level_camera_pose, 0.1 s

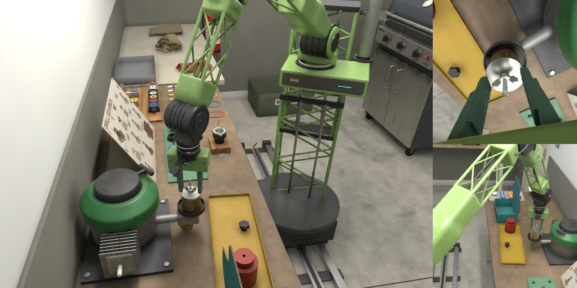R -77 678 805, 0 100 0, -99 0 13, 45. Base. Camera 842, 0 54 84, 100 0 0
R481669451500600500401500513045 B500500500

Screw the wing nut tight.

R482668454500600500401500513045
